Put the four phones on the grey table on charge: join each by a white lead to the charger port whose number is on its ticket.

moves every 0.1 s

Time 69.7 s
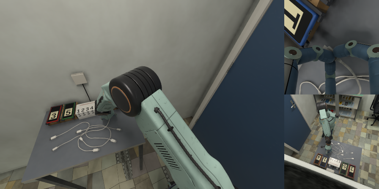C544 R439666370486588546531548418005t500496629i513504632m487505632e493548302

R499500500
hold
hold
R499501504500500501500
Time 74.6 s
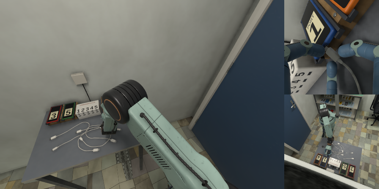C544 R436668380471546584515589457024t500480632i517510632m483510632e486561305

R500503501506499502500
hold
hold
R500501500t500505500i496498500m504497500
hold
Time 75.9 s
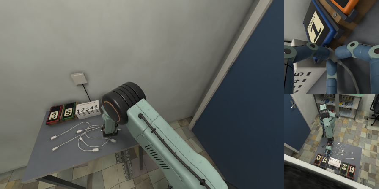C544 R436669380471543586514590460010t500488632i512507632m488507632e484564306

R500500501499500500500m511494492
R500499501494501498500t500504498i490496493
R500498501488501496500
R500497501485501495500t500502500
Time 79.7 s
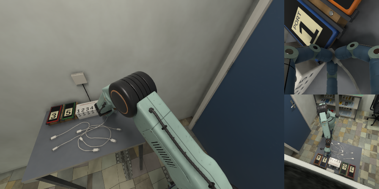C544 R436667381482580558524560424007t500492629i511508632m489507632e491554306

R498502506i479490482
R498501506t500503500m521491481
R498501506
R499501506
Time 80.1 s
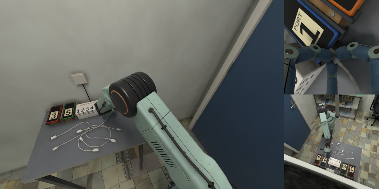C544 R435667382482580558524560424007t500493629i511508632m489507632e491555306

hold
R499501504
R499501503
R500501502
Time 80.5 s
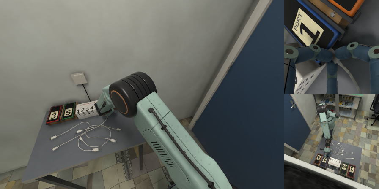C544 R435667382482580558524560424007t500493629i511508632m489507632e491555306

R500501501t500501501i483492487m517493486
R500501500t500501500i494497496m507497496
Rt500499500i501501500m499501500
R501499500t500497500i502502500m497502500
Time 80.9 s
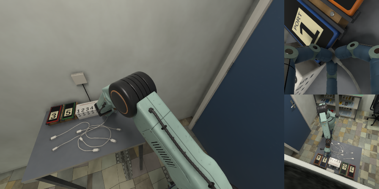C544 R435667382482580558524560424009t500492629i513508632m488507632e491554306

R501497499t500495500i504503500m496503500
R502495497t500492502i504503500m496503500
R503495494t500493502i504502500
R503496492t500494502i501500500m499500500
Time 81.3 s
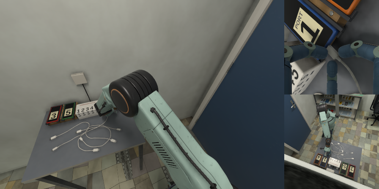C544 R436665380482580558524561424021t500484631i517511632m484511632e492552305

R502497492
R501499495t500498501i499499500m500499500
R501500498t500499501
hold
R500500500
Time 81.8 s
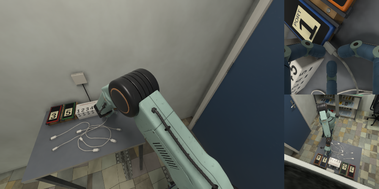C544 R437664378482580558524560424022t500481632i516510632m484510632e492551304

R500499500t500499500i501500500m499500500
R500494498499501500500
R501488495499504500500
R503482491500509500500
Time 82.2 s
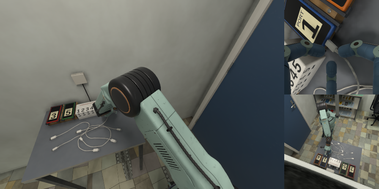C544 R437661376484580558520560423024t500480633i517510632m483510632e493549302

R504479486499516500500
R506481483499524499500
R507486481498531499500
R507492481498535500500
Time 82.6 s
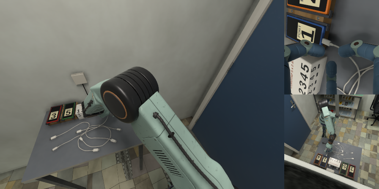C544 R441653369507581558489558419024t500480633i517510632m483510632e491545296

R507496481498537500500
R507499482498537500500
R507501482498537500500
R507504483498537500500
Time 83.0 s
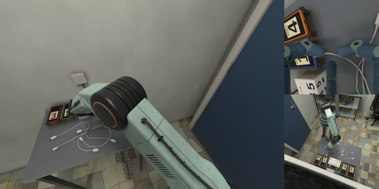C544 R445653360534583544448556436024t500480633i517510632m483510632e484551295

R507505484498537500500
R507506485498537501500
R508509486499536501500
R508513487499536501500
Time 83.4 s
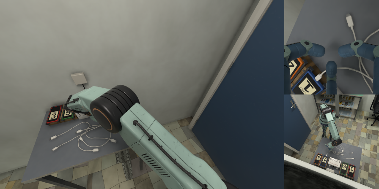C544 R448656353550584519421554471024t500480633i517510632m483510632e480560298

R507516488499534502500
R506518491499529502500
R504519494499522501500
R503518497500514500500
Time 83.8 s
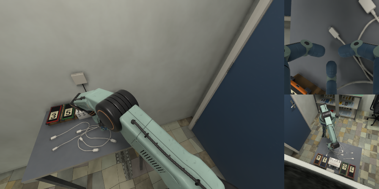C544 R450664349552585498415552504024t500480633i517510632m483510632e479569304

R501513498500507500500
R500506499500503501500
R501502500
R501500501500500500500
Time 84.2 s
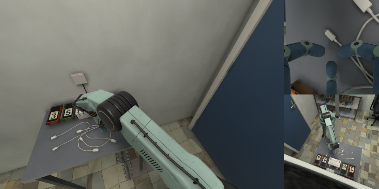C544 R450667348551586496415551508024t500480633i517510632m483510632e479572305

hold
hold
R505503499500502500500
R511506497500504500500
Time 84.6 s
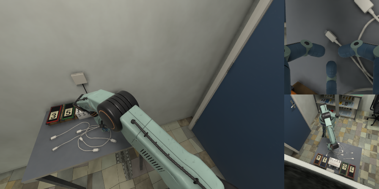C544 R452667348551586494415552510024t500480633i517510632m483510632e479572305

R517511497500506500500
R520516496500507500500
R517517496
R510514498500502500500
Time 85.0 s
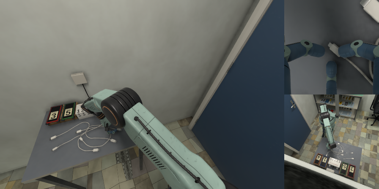C544 R459674346551586491416552516024t500480633i517510632m483510632e482570307

R504508499
hold
hold
R499502500
R499504500
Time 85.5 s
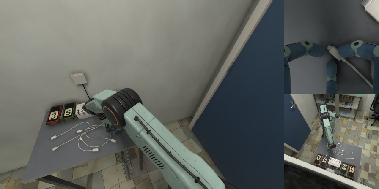C544 R460675346551586491416552516024t500480633i517510632m483510632e482571308

R499504500
R499503500
R500503500
Ri500500501
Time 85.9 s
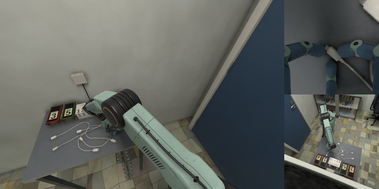C544 R459677346551586491416551516023t500480632i517509632m482509632e481572308

R500502500m500501501
hold
Ri501502501m500502501
hold
Ri501502502
Rm500503501
Rt500505500i496499501m504500501
Rm504499501
Rt500505500i496498500m504498500
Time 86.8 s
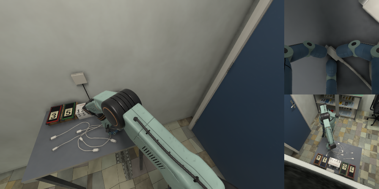C544 R459677346550586491416551516016t500484632i515507632m485508633e481572308

R501501499t500504500i495498500m505498500
Rt500504500m505498500
Rt500504500i496498500m502500500
Rt500504500i500501499m500501499
